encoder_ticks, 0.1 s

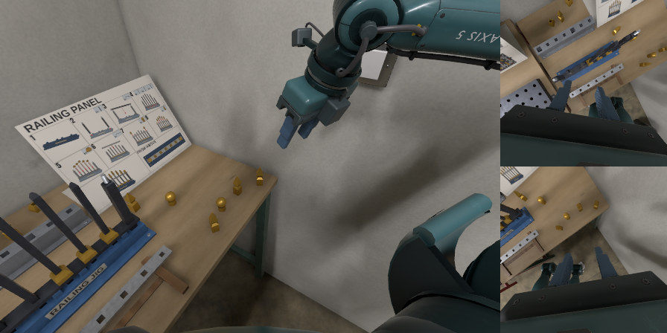R joints 142 70 -121 130 -80 80 46, 387 -269 334, 34 6 -94, 17 -99 0, 43. L joints 147 69 -119 125 -74 85 43, 387 273 375, 33 -5 -94, -17 -99 0, 45. Torso joints 415. Base. Head -27 41. Camera 105 -38 571, 67 -34 -66, -45 -89 0
3668,2850,666,3522,1134,2963,2572,43,3718,2828,690,3470,1204,3015,2541,45,415,0,0,2048,1746,2517

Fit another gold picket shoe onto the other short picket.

3668,2848,666,3522,1134,2963,2573,43,3719,2830,690,3471,1204,3015,2540,45,415,0,0,1991,1746,2517
